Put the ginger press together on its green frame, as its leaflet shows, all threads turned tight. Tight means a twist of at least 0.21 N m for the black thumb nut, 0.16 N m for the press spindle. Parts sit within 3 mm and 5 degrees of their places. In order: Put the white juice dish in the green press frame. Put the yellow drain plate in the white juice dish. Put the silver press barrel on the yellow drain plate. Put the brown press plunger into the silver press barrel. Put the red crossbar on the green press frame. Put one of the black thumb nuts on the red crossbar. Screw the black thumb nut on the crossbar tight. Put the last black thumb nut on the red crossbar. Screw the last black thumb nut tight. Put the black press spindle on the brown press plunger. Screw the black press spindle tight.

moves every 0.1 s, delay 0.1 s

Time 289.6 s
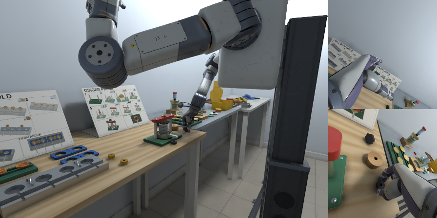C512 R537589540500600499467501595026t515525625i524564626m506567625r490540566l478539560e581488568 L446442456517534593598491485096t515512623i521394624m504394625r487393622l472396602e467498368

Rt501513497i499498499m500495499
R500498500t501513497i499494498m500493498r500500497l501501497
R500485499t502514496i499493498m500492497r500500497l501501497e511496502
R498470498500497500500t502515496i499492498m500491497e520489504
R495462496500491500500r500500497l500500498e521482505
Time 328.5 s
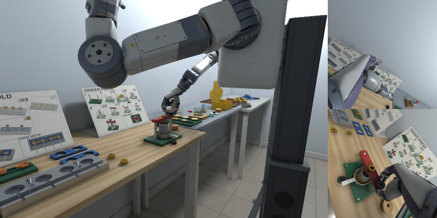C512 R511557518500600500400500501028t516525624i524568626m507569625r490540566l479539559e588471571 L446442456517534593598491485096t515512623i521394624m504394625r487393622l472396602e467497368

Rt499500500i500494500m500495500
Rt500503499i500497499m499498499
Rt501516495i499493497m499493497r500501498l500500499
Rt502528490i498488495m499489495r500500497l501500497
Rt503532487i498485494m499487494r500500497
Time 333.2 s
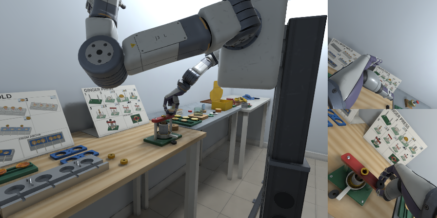C512 R511557518501600500411501546026t515526624i524566626m507567625r490540566l478539560e580478569 L446442456517534593598491485096t515512623i521394624m504394625r487393622l472396602e467497368

Rt502517495i499491497m499488496r500500497l501500497
Rt502520494i499488497m499487496
Rr500500497l501500497
R500500500500505500500t501520494i498489497m500488496r500500497l501501497
R500500500500513500500
R500500500500518500500r500500497l500500498
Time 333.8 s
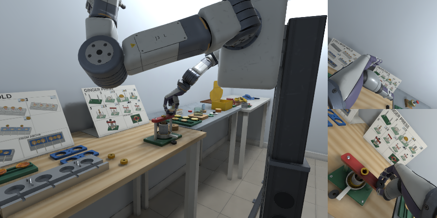C512 R511557518500600500412500547022t515528624i524565625m506564625r490540562l479539556e580478569 L446442456517534593598491485096t515512623i521394624m504394625r487393622l472396602e467497368

R500500500500520500500t503522493m499487495l500500498
R501500500500520500500t505525491i498488496m499486494r500501497l500500498
R501500500500520500500t507528489i498487495m499484493l500501498
R502500501500520500500t509529489i498486495m499483493r500501498
R502500501500520499500t511529489r500501499l500501499
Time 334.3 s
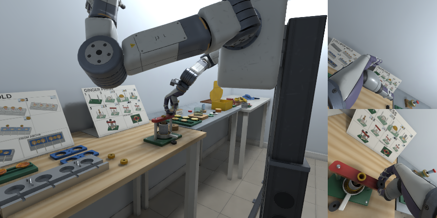C512 R511557518500600499433500574021t509529623i525563625m507566626r490541558l479540552e570483566 L446442455517534593598491485096t515512623i521394624m504394625r487393622l472396602e467497368

R502500501500515499500t513528489m498482492r500501499l500501499
hold
Rt516529489m499481492r500501499
hold
Rt515528489i495485495m500484493r499502499
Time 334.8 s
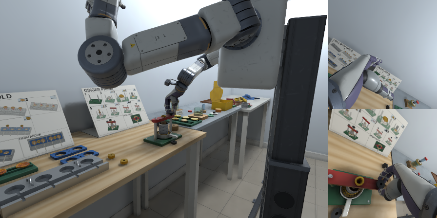C512 R511557518500600499445501584019t509530623i526563625m505564625r490542556l478541551e567485565 L446442456517534593598491485096t515512623i521394624m504394625r487393622l472396602e467497368

Rt509518495i497491497m499490496r500501500
Rt501503499i500498499m499498499r500499500
Rt500499500i501501500m500502500
Rt500497500i501503500m500504500
Rt502493500i500507500m500507500r500500502l500499501
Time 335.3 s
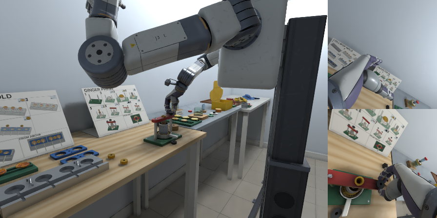C512 R512557518501600499445501584022t509528623i526565625m505565626r490542556l478541551e567485565 L446442456517534593598491485096t515512623i521394624m504394625r487393622l472396602e467497368

Rt505492501i499508500m500507500r500500504
Rt505495501i498505500m501504500r500499503l501499505
Rt503499501i498501501r500499506l501499504
Rt502501500i499499500
Rr500500504l501498503
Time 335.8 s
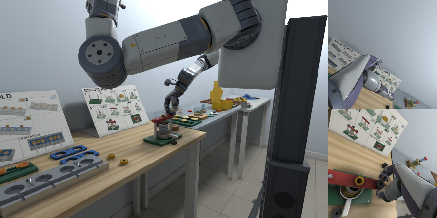C512 R512557518501600499446501584038t514520624i524573625m506573626r490541561l479540555e567485565 L446442456517534593598491485096t515512623i521394624m504394625r487393622l472396602e467497368

Rl500499503
Rr500500502l500500502
Rl500500501
Rl500500501
hold
Rl500501501
R499500500
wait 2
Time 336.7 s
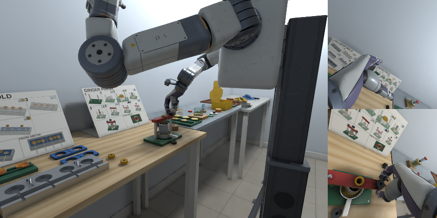C512 R511557518501600499446501584036t515522624i524572625m506573626r490540566l478539560e567485565 L446442456517534593598491485096t515512623i521394624m504394625r487393622l472396602e467497368

hold
R500486500500501501500t500492500i500508500m500508499
R500474499500504501500
R501475494500510503500m500506500
R503488488499516504500e479497493
R503497484499519505500e468495488
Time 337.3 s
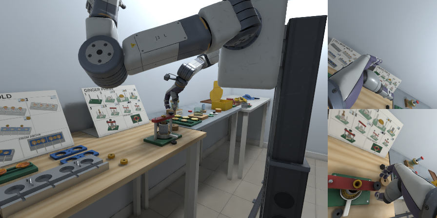C512 R512550517498600499453500588051t515514624i524580625m507581625r490540566l478539560e564483564 L446442456517534593598491485096t515512623i521394624m504394625r487393622l472396602e467497368

R502500483499520505500e463491485
R503501481500521505500e461493483
R504500481500521505500e462492481
R504500481500521505500e464493480
R503500481499521505500e466493477
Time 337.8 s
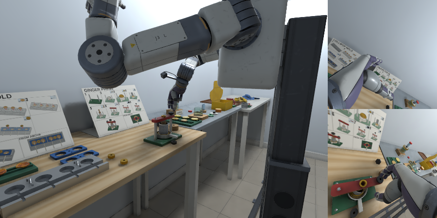C512 R513549509489599500482498598052t515514624i524580625m507581625r490540566l478539560e550480558 L446442456517534593598491485096t515512623i521394624m504394625r487393622l472396602e467497368

R503501481499522505500e468493477
R503501482499521505500e470489477
R503504483499521503500e472488477
R502505484499521502500e474488476
R502508486499522501500e478488480
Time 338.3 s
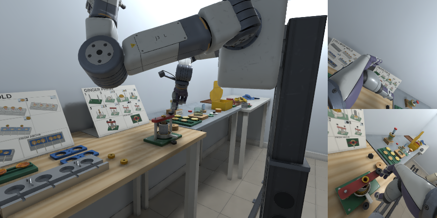C512 R514550500482598504517499599052t515514624i524580625m507581625r490540566l478539560e535476547 L446442456517534593598491485096t515512623i521394624m504394625r487393622l472396602e467497368

R501509487498521500500e481488480
R501512489497521498500e486491485
R501513490496521497500
R501516491496521496500
R501516492496521496500
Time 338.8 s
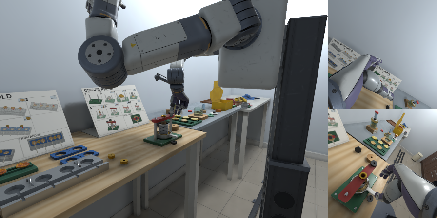C512 R515556494486599507554502584052t515514624i524580625m507581625r490540566l478539560e526474538 L446442455517534593598491485096t515512623i521394624m504394625r487393622l472396602e467497368

R500516493496521496500
R500517493496521496500
R500517493496520496500
R500517492496520496500
R500518493496520496500
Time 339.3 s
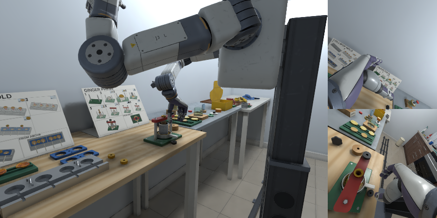C512 R516564490495600504579502561052t515514624i524580625m507581625r490540566l478539560e528483537 L446442456517534593598491485096t515512623i521394624m504394625r487393622l472396602e467497368

R501521494496519496500
R501524496497513497500
R501526497498508498500
R500526498
R500524499
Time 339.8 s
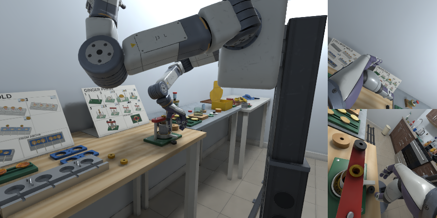C512 R516573488500600500591500541052t515514624i524580625m507581625r490540566l478539560e529490537 L446442456517534593598491485096t515512623i521394624m504394625r487393622l472396602e467497368

R500516500
hold
hold
hold
hold
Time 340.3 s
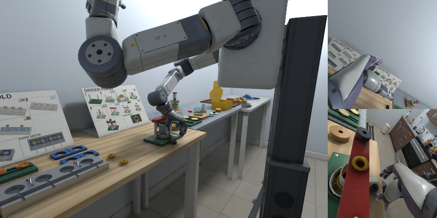C512 R516580488500600500591500540052t515514624i524580625m507581625r490540566l478539560e529494535 L446442456517534593598491485096t515512623i521394624m504394625r487393622l472396602e467497368

R500507501
R500514501
R500517501
R500515500
R500515500
R500514500
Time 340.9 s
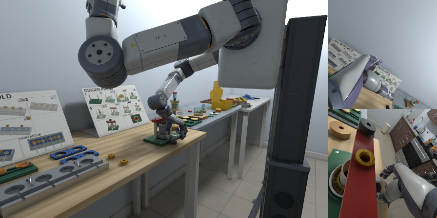C512 R516586488501600500591500540052t515514624i524580625m507581625r490540566l478539560e530498534 L446442456517534593598491485096t515512623i521394624m504394625r487393622l472396602e467497368

R500509500
hold
hold
R500500500t500506500i500495500m500495500
hold
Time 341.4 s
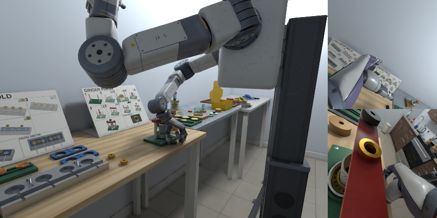C512 R516589488500600500591500540049t515515624i524579625m507580625r490540566l478539560e530500533 L446442456517534593598491485096t515512623i521394624m504394625r487393622l472396602e467497368

Ri500495500m500495500
Rt500504500i500495500m500495500
Ri500496500m500495500
Rt500503500i500496500m500495500
Rt500503500i500496500m500495500
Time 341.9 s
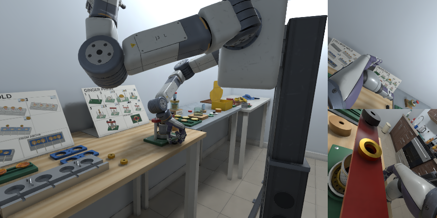C512 R516589488500600500591500540036t515521624i524571625m506572625r490540566l478539560e530500533 L446442456517534593598491485096t515512623i521394624m504394625r487393622l472396602e467497368

Rt500504500i500496500m500495500
Rt500504500i500496500m500495500
Rt500504500i500496500m500495500
Rt500504500i500496500m500495500
Ri499499500m500498499
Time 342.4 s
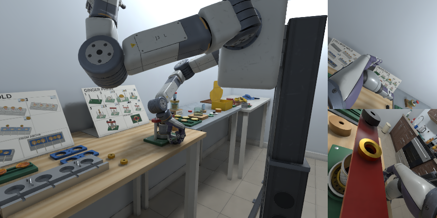C512 R516589488500600500591500540026t515525624i524566625m507565626r490540566l478539560e530500533 L446442456517534593598491485096t515512623i521394624m504394625r487393622l472396602e467497368

Rt501513497i499496499m499495498r500500498l500500498
Rt502521494i498492498m499491496r500500497l501500497
Rt502522493i499490497m499490496
Rt501522493i498488496m500487495r500500497l501501497
Ri498487496r500500497
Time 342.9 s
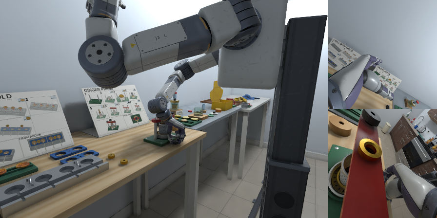C512 R516589488500600500591500540022t516528624i524565625m505564625r490540563l479539557e530500533 L446442456517534593598491485096t515512623i521394624m504394625r487393622l472396602e467497368

Rl500500498
Ri499488497r500500497l500500498
hold
R501499497t500516496i499492498m500491497r500501497l500501498
R502497494l500501498
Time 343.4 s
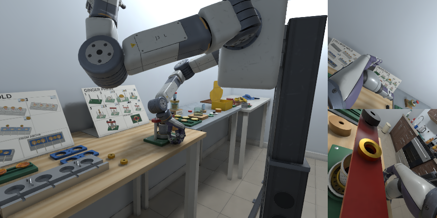C512 R516589488500600500591500540022t516528624i525564626m506564625r491540559l479540553e530500533 L446442456517534593598491485096t515512623i521394624m504394625r487393622l472396602e467497368

R504496490
R505496488r499501499l500501499
R504490489
R502478493500499500500
R498468499500495500500r500501499
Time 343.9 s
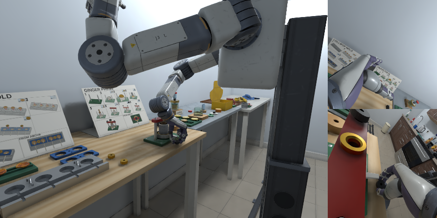C512 R518586483500600500591500541022t515527625i524564626m506564626r490542557l478542551e529500532 L446442456517534593598491485096t515512623i521394624m504394625r487393622l472396602e467497368

R494466502500489500500
R492469503500484500500
R490472503500482500500
R489474503500481500500
R488475503500480500500
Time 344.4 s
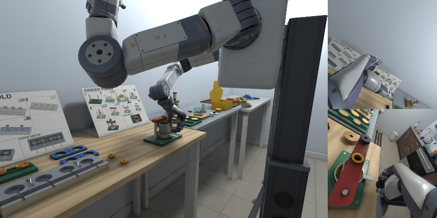C512 R515570484500600500579500562022t515527625i524564626m506564626r490543556l478542551e525488533 L446442456517534593598491485096t515512623i521394624m504394625r487393622l472396602e467497368

R488476503500480500500
R487478504500480500500
R485480505500480500500
R482482505500480500500
R480484506500481500500e495479496
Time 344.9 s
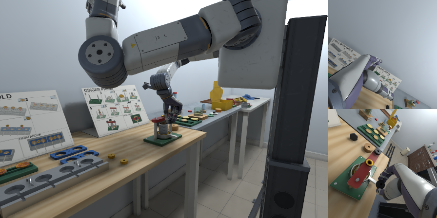C512 R508559486500600499554501584022t515527625i524564626m506564626r490543556l478542551e522478531 L446442456517534593598491485096t515512623i521394624m504394625r487393622l472396602e467497368

R479486506500481500500
R477487507501481500500
R477488507501480500500
R476489507500480500500
R476489507500481500500
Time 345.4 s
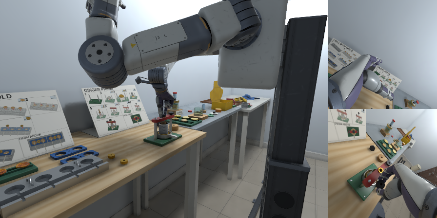C512 R498554489501600500527500596022t515527625i524564626m506564626r490543556l478542551e521471530 L446442456517534593598491485096t515512623i521394624m504394625r487393622l472396602e467497368

R480495506500484501500
R487504504500489501500
R493509502500481500500
R497507501500463500500
R499502500499447500500e516491523
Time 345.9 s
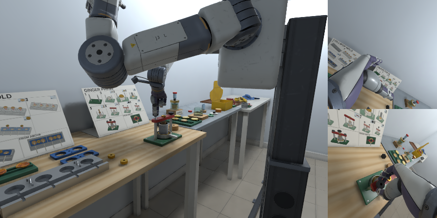C512 R491554491501600500497500600022t515527625i524564626m506564626r490543556l478542551e521467530 L446442456517534593598491485096t515512623i521394624m504394625r487393622l472396602e467497368

R501500500499440501500t501518495
R501499501499438501500t501520494i498490497m499489496
R501499501500438501500t502522493i498489496m499488495
R501500500500438500500t502523492e539486538
R501500499499438500500e551507545
